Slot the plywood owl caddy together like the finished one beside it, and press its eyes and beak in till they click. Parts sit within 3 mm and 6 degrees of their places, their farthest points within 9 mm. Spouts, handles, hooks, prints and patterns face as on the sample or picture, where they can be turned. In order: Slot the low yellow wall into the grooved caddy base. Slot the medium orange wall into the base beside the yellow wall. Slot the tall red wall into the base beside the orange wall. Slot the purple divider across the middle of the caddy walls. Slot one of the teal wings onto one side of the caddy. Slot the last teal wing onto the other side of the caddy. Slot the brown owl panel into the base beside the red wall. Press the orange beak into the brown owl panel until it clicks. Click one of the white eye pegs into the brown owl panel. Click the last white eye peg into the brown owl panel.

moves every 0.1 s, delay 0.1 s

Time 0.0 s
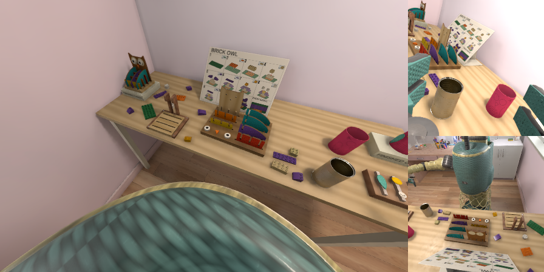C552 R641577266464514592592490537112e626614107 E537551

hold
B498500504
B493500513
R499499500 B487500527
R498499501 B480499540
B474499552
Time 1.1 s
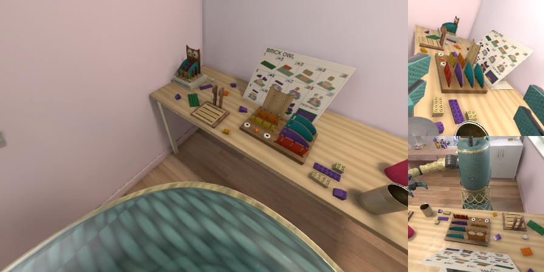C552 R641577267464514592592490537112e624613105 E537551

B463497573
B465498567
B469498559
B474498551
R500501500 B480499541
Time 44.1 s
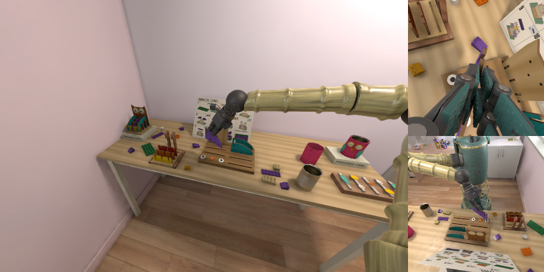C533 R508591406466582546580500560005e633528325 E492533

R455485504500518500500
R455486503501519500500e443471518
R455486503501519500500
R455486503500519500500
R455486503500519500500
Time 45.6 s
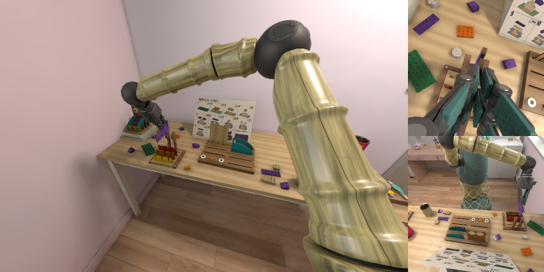C533 R442586411516582555596499473005e542504343 E492533

R500532499
R501521499
R502512500
R501505500
hold
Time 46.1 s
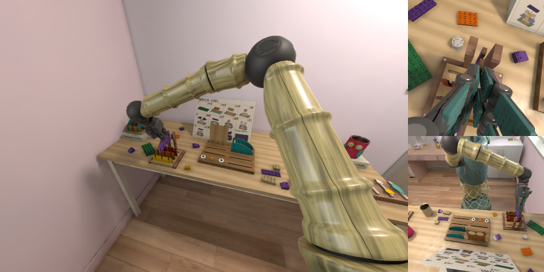C533 R441602411516582555596500473005e539510347 E492533

hold
hold
R501505499
R501511498501499501500
R501515498
R500515499
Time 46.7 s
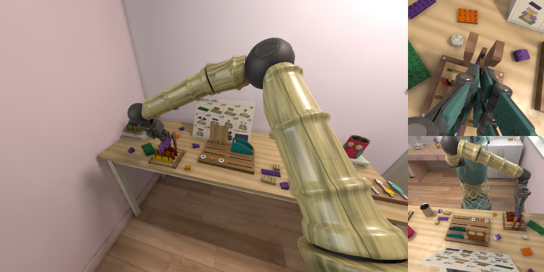C533 R442604411515582555597500474005e539511348 E492533

R500515500
R500516500
R500516500
R500516499
R500514499
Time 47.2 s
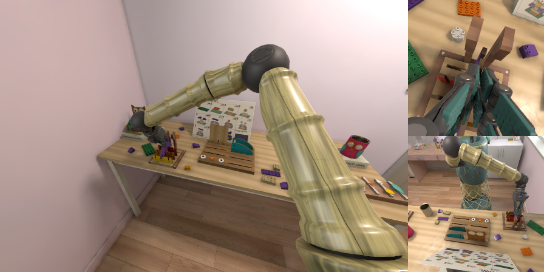C533 R442613411514582556597501474005e538514350 E492533

R500512500
R500511500
R500510500
R500509501
R500508501
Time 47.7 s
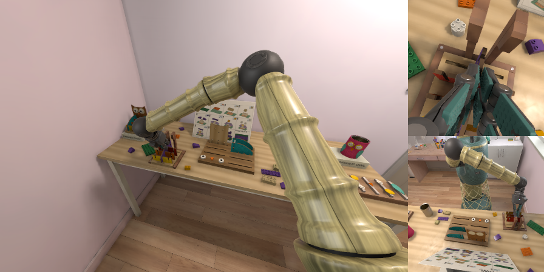C533 R442619410514582556597501474005e537517351 E492533

R500506501
hold
hold
R500503500500500500510
R500501499
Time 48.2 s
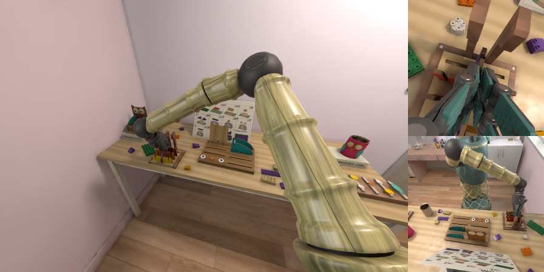C533 R442620411514582555597501474006e536518352 E492533

R500498500
R500496499
hold
hold
hold
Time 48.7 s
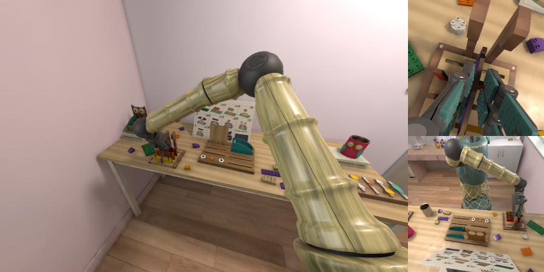C533 R442620410514582555597501474016e537517351 E492533

hold
R500494500
R500487500
R500476500
R502469500500499500500
R516468501500496500500
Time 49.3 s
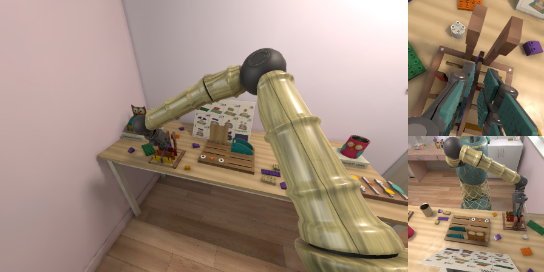C533 R442615410514582556597501474016e538515350 E492533

R532474501500492500508
R543484502500487500500
R545492503500483500500e565498496
R545496503500482500500e568503496
R546498502500482500500
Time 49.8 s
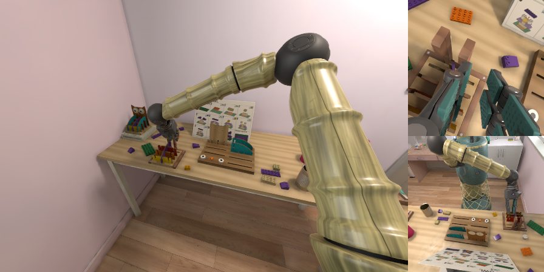C533 R458603411504582558600501493024e562509346 E492533

R546499502500481500500
R547500502499481500500
R548501503499482499500
R547501502500482499500
R545500502500481500500
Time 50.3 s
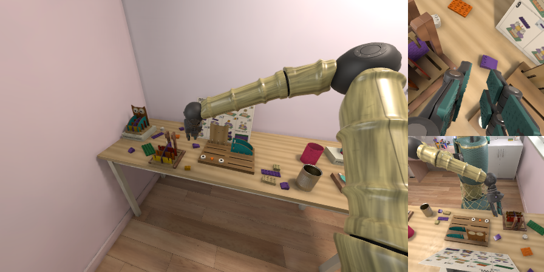C533 R483603412484582556596500527024e597514340 E492533

R546499502500481500500
R547500502499482500500
R546500502499482500500e554530477
R545500502500481500500
R546501502500481500500
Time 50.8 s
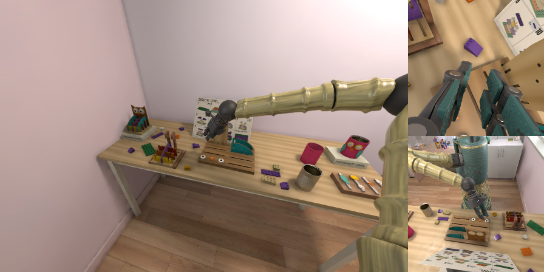C533 R508602413466581547581500558024e629526328 E492533

R547501502500481500500
R546502502500481500500
R545503502500481499500
R545504502500481499500
R545506502500481500500
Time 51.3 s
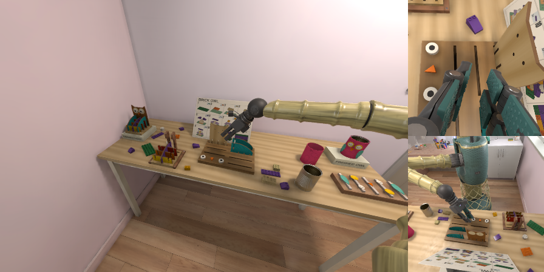C533 R534603414452581533557500582024e650544315 E492533

R544509502500482500500
R536513501500486500500
R526515501500491499500
R514513500500496499500
R506510500
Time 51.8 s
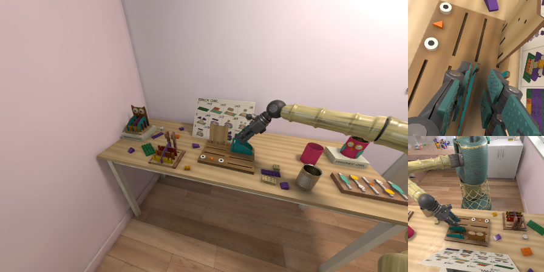C533 R554609415445581519532499595024e658556308 E492533

R501505500
hold
hold
R499499500500499500500
hold
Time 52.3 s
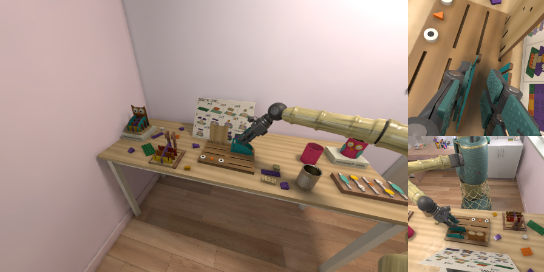C533 R556612415445581519531499595024e659557308 E492533

R499503499
R497510499
R497516499
R498519500
R501517499500500499500
